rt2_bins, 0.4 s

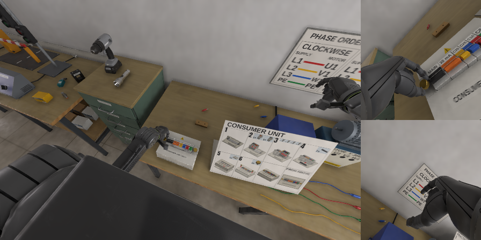R 584 -274 1192, 46 0 -89, 89 0 46, 42, tips 13 2 104, 13 77 105, 5 37 63, -8 34 56, -18 33 50. L 393 231 859, 0 0 -100, -100 -1 0, 3, tips 2 -27 105, 23 -47 105, 6 -38 58, -8 -34 53, -18 -34 47. Base. Head 22 55. Camera 119 27 1506, 53 21 -82, 37 -93 0

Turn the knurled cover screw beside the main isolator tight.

0 128 128 128 128 128 128 123 128 128 128 128 128 128 128 128 128 128 128 128 128 128 128 128 128 128 128 128 128 208 139 133 128 117 122 128 128 128 128 128 128 128 128 128 128 128 128 128 128 128
